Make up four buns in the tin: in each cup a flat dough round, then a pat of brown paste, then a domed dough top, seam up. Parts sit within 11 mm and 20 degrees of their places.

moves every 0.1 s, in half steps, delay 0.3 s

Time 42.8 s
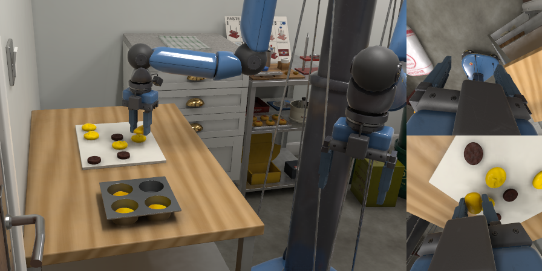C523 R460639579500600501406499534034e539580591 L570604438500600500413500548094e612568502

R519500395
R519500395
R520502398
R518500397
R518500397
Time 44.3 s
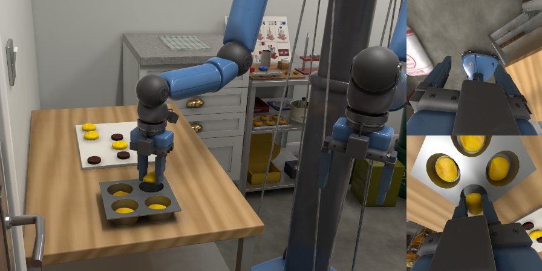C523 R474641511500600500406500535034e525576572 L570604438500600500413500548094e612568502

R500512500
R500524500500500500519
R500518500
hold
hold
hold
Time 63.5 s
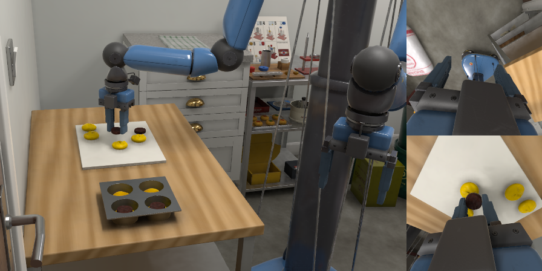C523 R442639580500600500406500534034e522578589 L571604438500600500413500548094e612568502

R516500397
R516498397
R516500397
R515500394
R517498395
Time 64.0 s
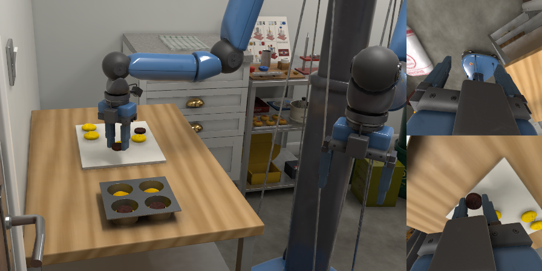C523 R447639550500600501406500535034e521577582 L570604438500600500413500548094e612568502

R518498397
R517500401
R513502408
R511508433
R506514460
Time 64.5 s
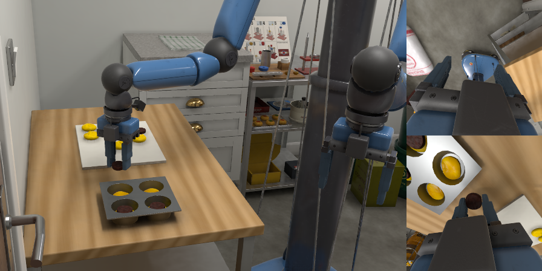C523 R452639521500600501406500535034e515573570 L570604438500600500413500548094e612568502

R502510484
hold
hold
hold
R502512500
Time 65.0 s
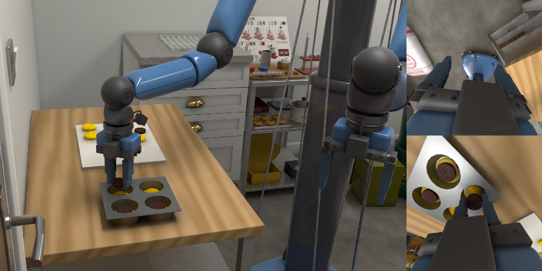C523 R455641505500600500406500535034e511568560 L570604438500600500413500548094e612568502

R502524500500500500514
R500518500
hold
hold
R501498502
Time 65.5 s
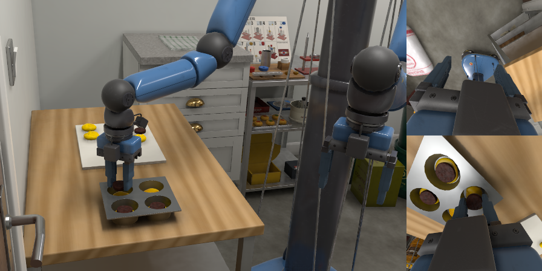C523 R455644505500600500406500535034e510568560 L570604438500600500413500548094e612568502

hold
hold
hold
R499484504
R501470513
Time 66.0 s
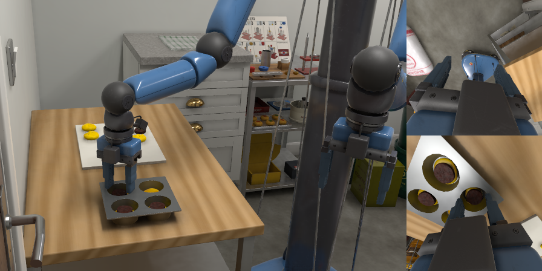C523 R455644505500600500406500535048e510568560 L570604438500600500413500548094e612568502

R501472544
R502480579
R503490600
R502498606
R502500606
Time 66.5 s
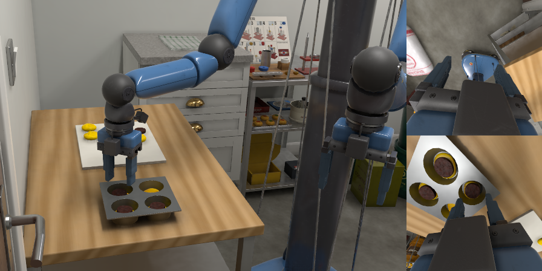C523 R455640510500600500406500535048e513571564 L570604438500600500413500548094e612568502

R502500604
R502502604
R502502604
R502500604
R502500604
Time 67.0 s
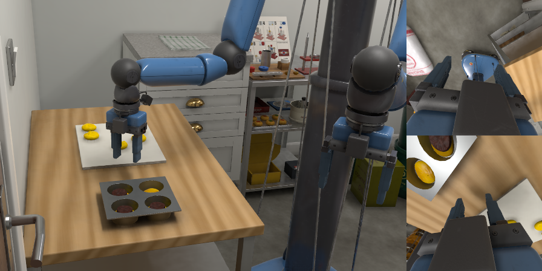C523 R455638538500600499406500534048e524577580 L570604438500600500413500548094e612568502

R502500604
R502500606
R502500606
R502500604
R500500603
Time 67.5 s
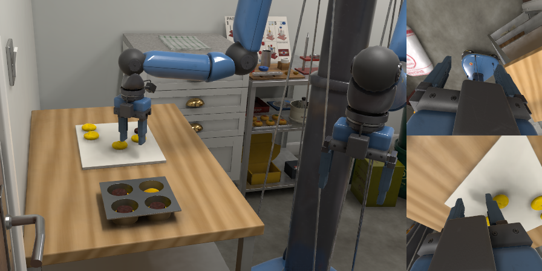C523 R456639567500600499406501534048e533579589 L570604438500600500413500548094e612568502

R502502604
R501510599
R501518591
R500522564
R499522535
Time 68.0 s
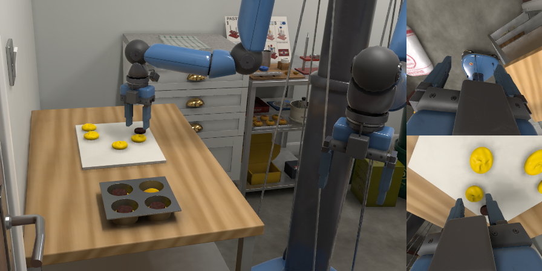C523 R456639596500600499406500534048e536580592 L570604438500600500413500548094e612568502

R498514516
hold
hold
hold
R500514500
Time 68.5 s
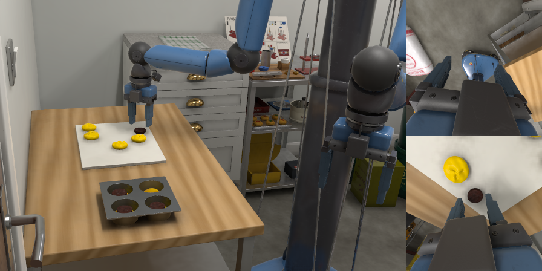C523 R456644612500600500406500534048e534579593 L570604438500600500413500548094e612568502

R498530500
R498530500
R500522500500500500486
R500512498
R500504500
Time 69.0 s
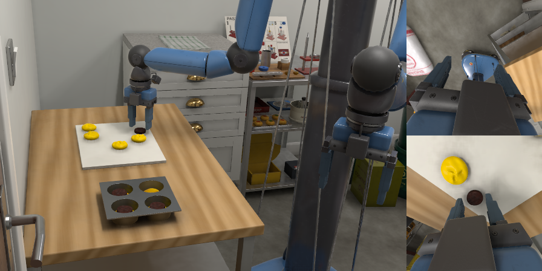C523 R456647612500600500406500535048e533579593 L571604438500600500413500548094e612568502

hold
hold
R500500500
hold
hold
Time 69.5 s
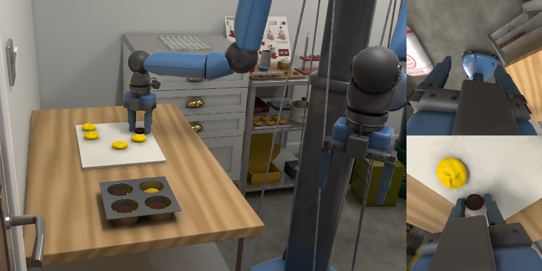C523 R456651611500600500406500535038e533579593 L570604438500600500413500548094e612568502

hold
R502484500
R503466495
R505452474
R507446448
R512462422
R516484405
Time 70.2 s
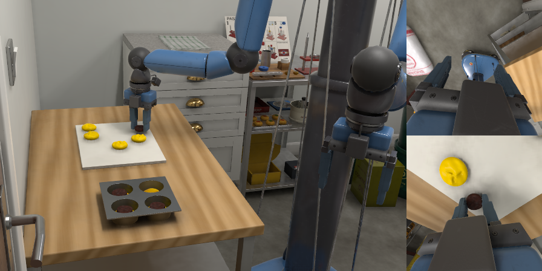C523 R456647611500600500406500535034e534579593 L570604438500600500413500548094e612568502

R518494397
R518500397
R516502399
R516500399
R516500397
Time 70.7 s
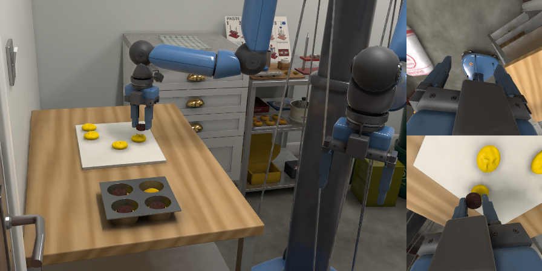C523 R460639589500600501406500534034e540580591 L571604438500600500413500548094e612568502

R516500397
R516500397
R517500395
R517500395
R514500396
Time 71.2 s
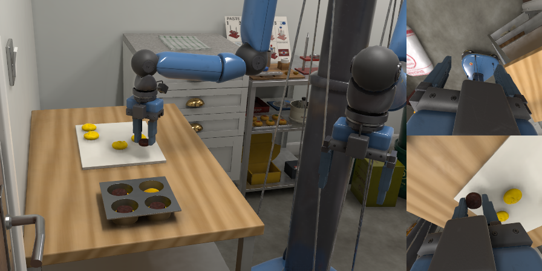C523 R465639561500600501406500534034e539580590 L570604438500600500413500548094e612568502

R514500396
R516500397
R516500399
R516502407
R511510435
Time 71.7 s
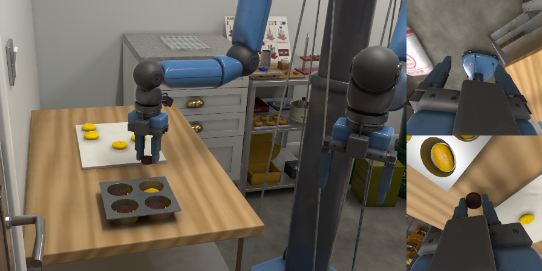C523 R470639532500600501406500534034e531579583 L570604438500600500413500548094e612568502

R506514460
R503510482
hold
hold
hold
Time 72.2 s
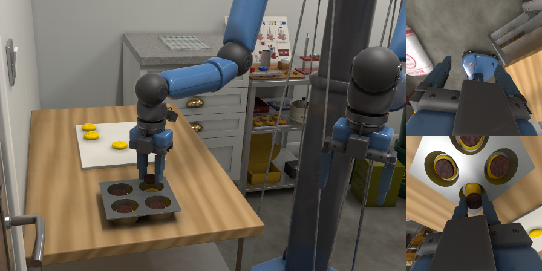C523 R473641511500600501406500534034e525576572 L570604438500600500413500548094e612568502

hold
R500512500
R500522500500500502525
R502516500
hold
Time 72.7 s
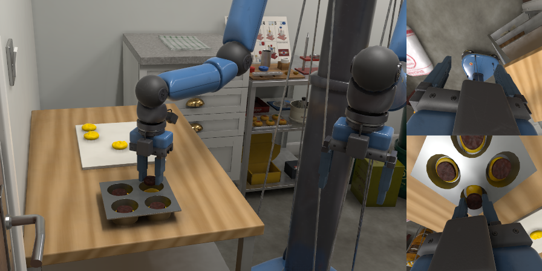C523 R473641511500600500406500535034e525576571 L570604438500600500413500548094e612568502

R500500502
hold
hold
hold
hold
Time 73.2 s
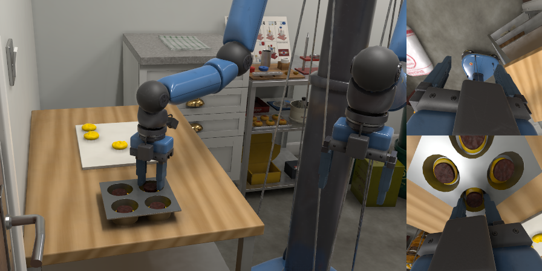C523 R473645511500600500406500535048e525576571 L570604438500600500413500548094e612568502

R499482504
R495468513
R482472545
R467482578
R461492595
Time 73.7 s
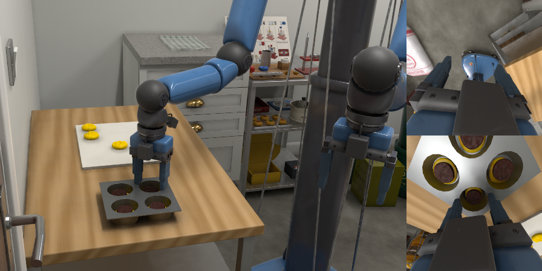C523 R473643511500600500406500534059e525576572 L570604438500600500413500548094e612568502

R458498599
R458500601
R457500603
R459500603
R460500601
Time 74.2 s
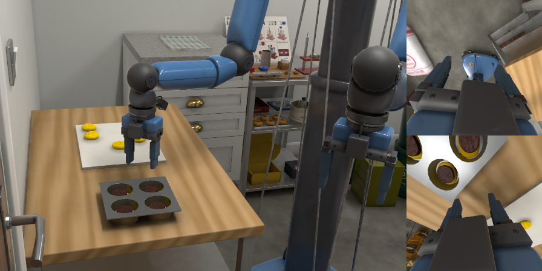C523 R465639531500600499406500535059e528578581 L570604438500600500413500548094e612568502

R458500601
R456500600
R459508597
R463516589
R471522565
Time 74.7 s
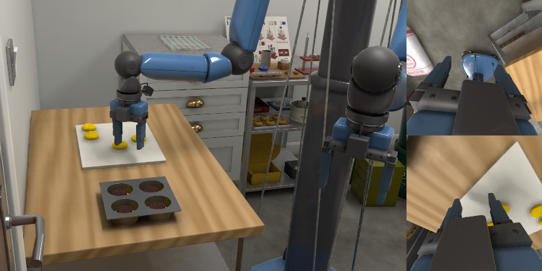C523 R453639560500600499406500534059e528579587 L571604438500600500413500548094e612568502

R482524537
R494516515
hold
hold
hold
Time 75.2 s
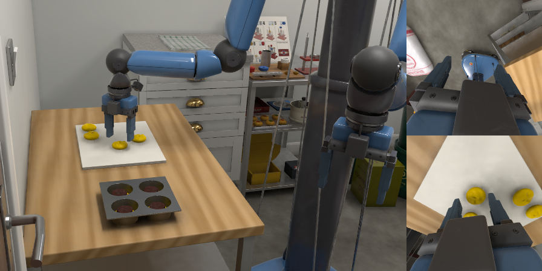C523 R444643580500600499406500534059e524578589 L570604438500600500413500548094e612568502

hold
R500514500
R498530500
R499530498
R500522498500500500485
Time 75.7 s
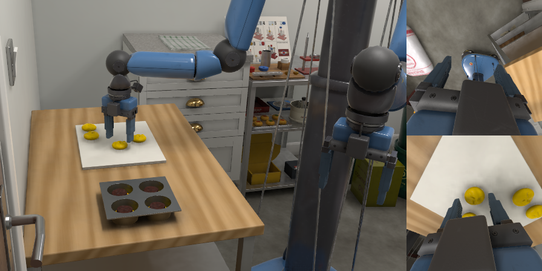C523 R444644580500600500406500534059e523578589 L570604438500600500413500548094e612568502

R500512500
R500504500
hold
R502500500
hold
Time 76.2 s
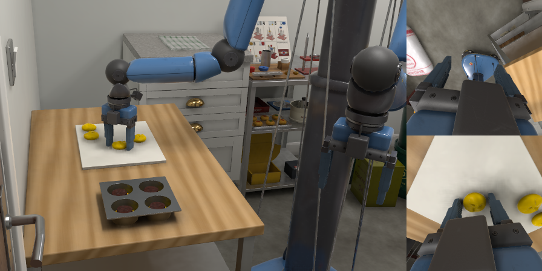C523 R444651580500600500406500534059e522578589 L570604438500600500413500548094e612568502

hold
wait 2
R500482500
R501462496
R505450472
R511446443
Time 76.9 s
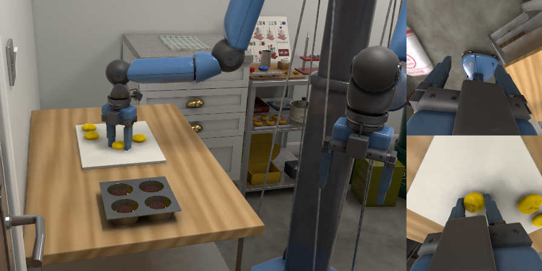C523 R444651580500600500406500535044e522578589 L570604438500600500413500548094e612568502

R515462417
R517486401
R517496395
R517498393
R517500393
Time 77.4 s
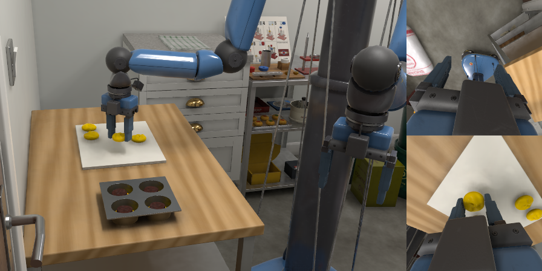C523 R446639568499600500406499535044e524578587 L570604438500600500413500548094e612568502

R519500395
R517500395
R517500395
R519500393
R519498393
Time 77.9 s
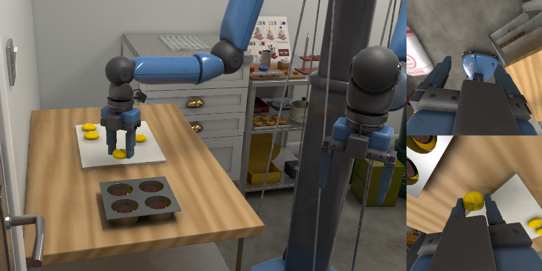C523 R451639539500600500406500534044e520576579 L570604438500600500413500548094e612568502

R517498395
R516498397
R516500397
R516502405
R512508431
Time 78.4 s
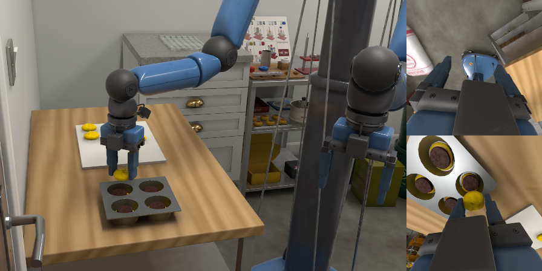C523 R456639509500600500406500535044e514571564 L570604438500600500413500548094e612568502

R508512461
R504508483
R501502496
hold
hold
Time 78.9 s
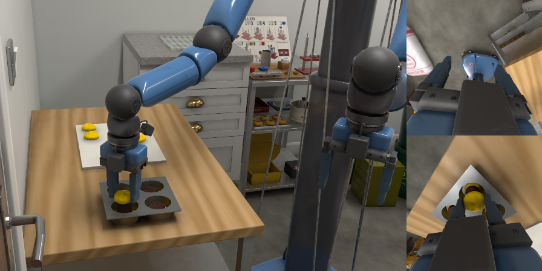C523 R460641487500600500406500535044e508561548 L570604438500600500413500548094e612568502

hold
R500512500
R500524502500500498515
R500516502
hold
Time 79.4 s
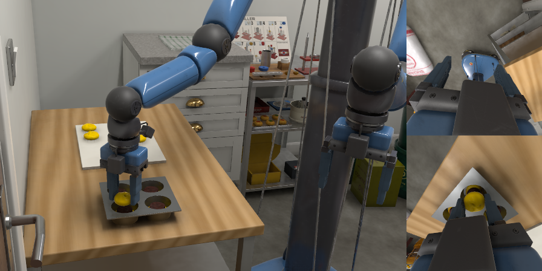C523 R460641487500600500406500535044e508561547 L570604438500600500413500548094e612568502

hold
hold
hold
hold
hold
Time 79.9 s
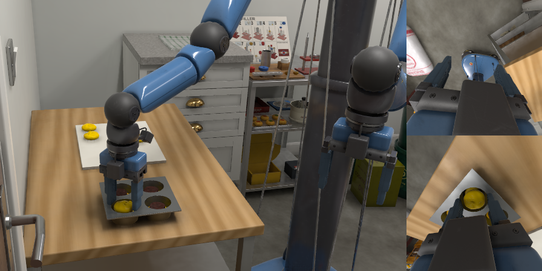C523 R460645487501600500406501535059e506559546 L570604438500600500413500548094e612568502

R499484504
R498470514
R498472547
R499482582
R499492601
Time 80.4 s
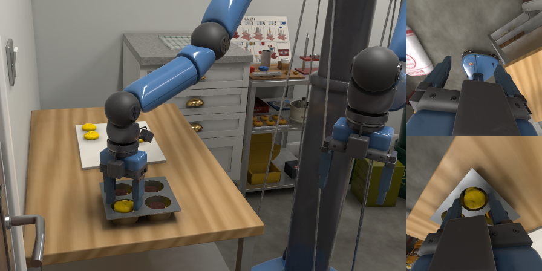C523 R460643487501600500406500535059e507560547 L570604438500600500413500548094e612568502

R497498607
R499500609
R499500607
R498502605
R498502605
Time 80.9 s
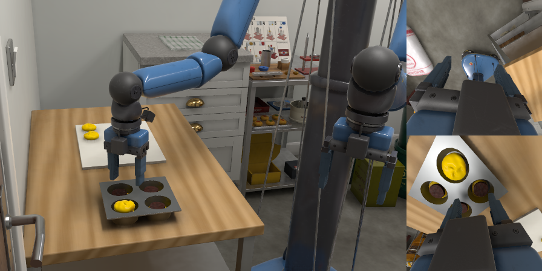C523 R459639508500600500406501535059e515572565 L570604438500600500413500548094e612568502

R497500607
R497500607
R498500605
R498500605
R497500607
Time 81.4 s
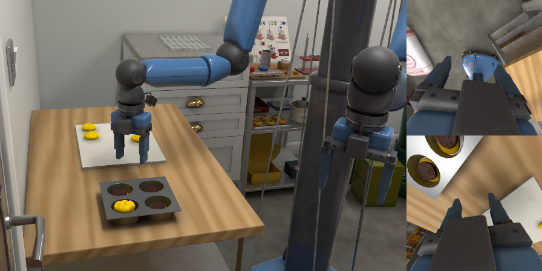C523 R458639538501600499406501534059e526578581 L570604438500600500413500548094e612568502

R498500605
R498500605
R498502605
R496508602
R497518592
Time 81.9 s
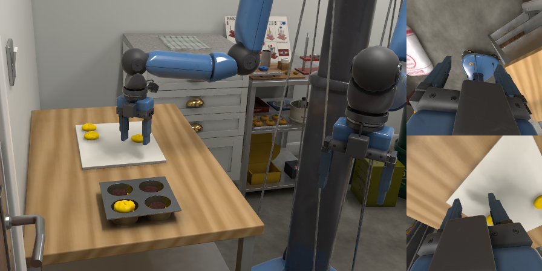C523 R458639567501600499406501535059e534580589 L570604438500600500413500548094e612568502

R498524565
R499524537
R498514516
hold
hold
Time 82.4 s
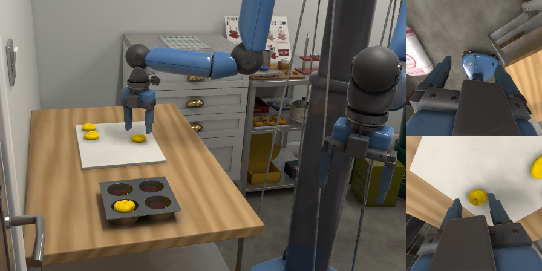C523 R457642593501600499406501534059e537580591 L570604438500600500413500548094e612568502

hold
R500516498
R500530498500500502500
R498528500
R500522500500500500485
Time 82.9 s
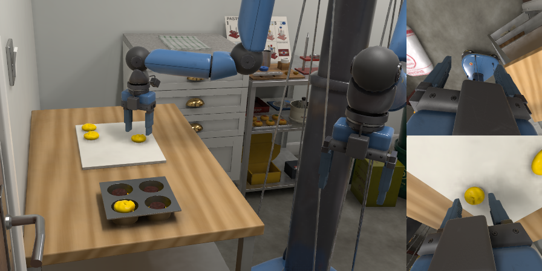C523 R457644595501600500406500535059e536580592 L570604438500600500413500548094e612568502

R500514500
R500506500
hold
hold
hold
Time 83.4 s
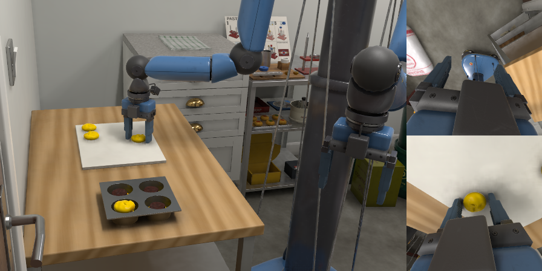C523 R457651594500600500406500535059e536580592 L570604438500600500413500548094e612568502

hold
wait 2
R500482500
R501464496
R507450473
R512446445
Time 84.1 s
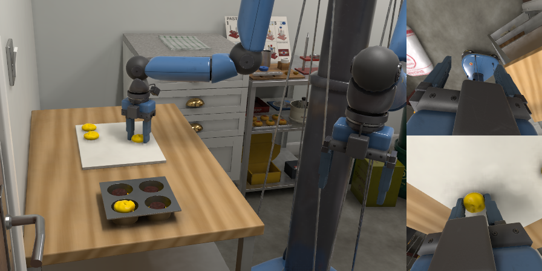C523 R457651594500600500406500535044e536580592 L570604438500600500413500548094e612568502

R516462422
R521484404
R523496396
R521500396
R521500396
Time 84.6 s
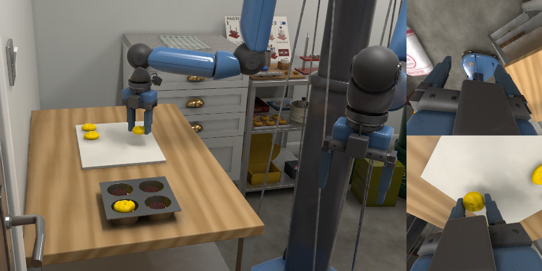C523 R459639583500600500406500534044e539580591 L570604438500600500413500548094e612568502

R523500396
R523502396
R521500396
R521500394
R521500394
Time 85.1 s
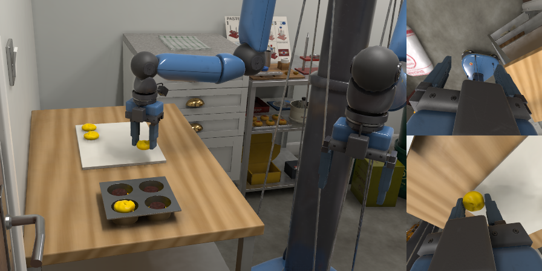C523 R465639555500600501406500534044e538580589 L570604438500600500413500548094e612568502

R521500396
R521500396
R521500396
R521498396
R520500398
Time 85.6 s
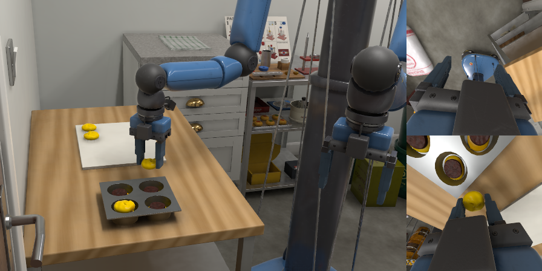C523 R472639526500600501406500534044e530578580 L570604438500600500413500548094e612568502

R520502406
R515508434
R508514461
R503510482
hold
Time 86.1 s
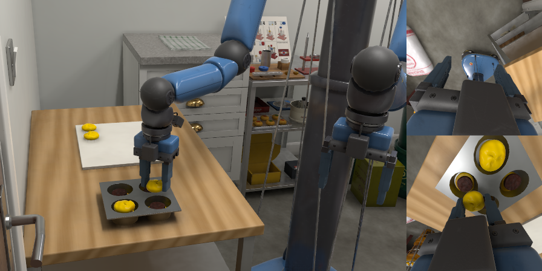C523 R478639498500600501406500535044e523573563 L570604438500600500413500548094e612568502

hold
hold
hold
R500512500
R500522500500500500515
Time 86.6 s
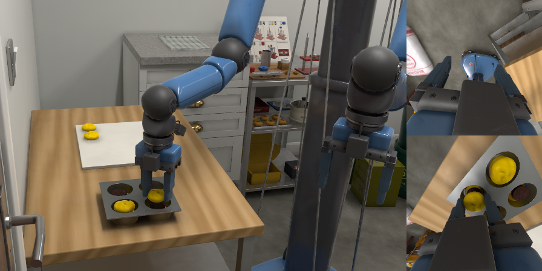C523 R479641492500600500406500535044e521571559 L570604438500600500413500548094e612568502

R502516500
hold
hold
hold
hold
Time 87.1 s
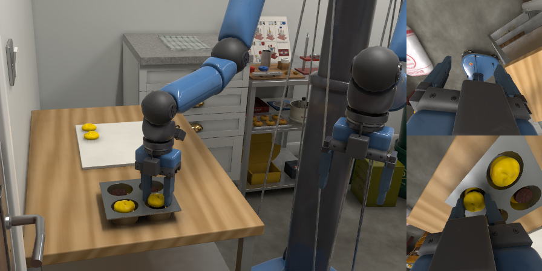C523 R479645492500600500406500535044e521571558 L570604438500600500413500548094e612568502

hold
hold
R497484503
R493468511
R477470540
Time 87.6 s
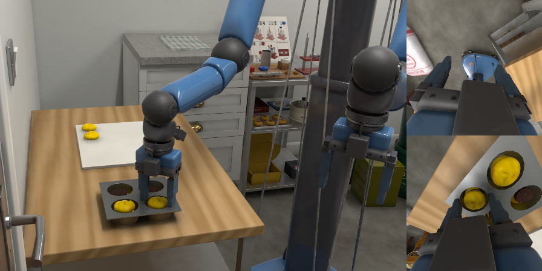C523 R479645492500600500406500535059e521571558 L570604438500600500413500548094e612568502

R461482571
R453492587
R450496590
R447500592
R447500592
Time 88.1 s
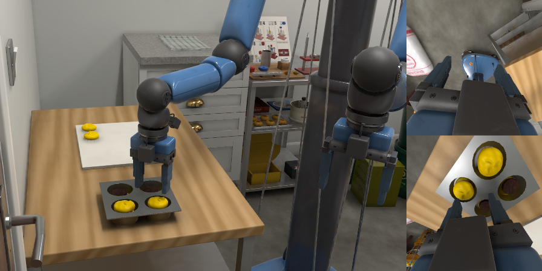C523 R474639501500600500406500535059e522573564 L571604438500600500413500548094e612568502

R447500592
R447500592
R449500592
R449500592
R447500592
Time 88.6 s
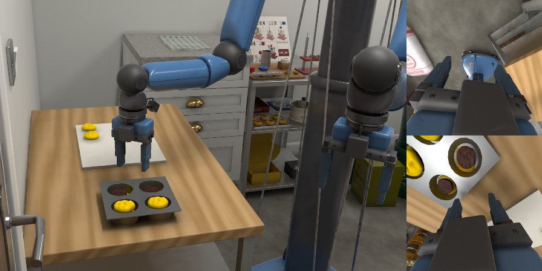C523 R459639526500600499406501534059e522576576 L570604438500600500413500548094e612568502

R448500590
R448498590
R447498592
R447500592
R447500592
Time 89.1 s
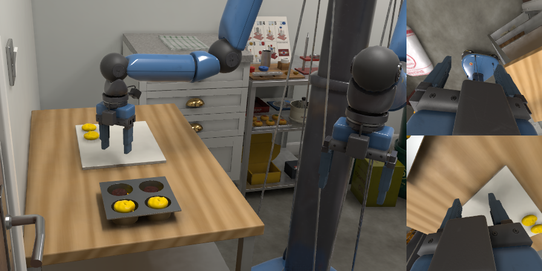C523 R445639552500600499406501534059e519576582 L570604438500600500413500548094e612568502

R447500592
R448500590
R451506586
R455514579
R467522557
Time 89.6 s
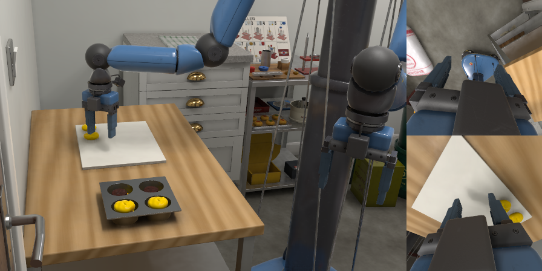C523 R430639577500600499406501534059e509573587 L570604438500600500413500548094e612568502

R481522532
R495514513
hold
hold
hold
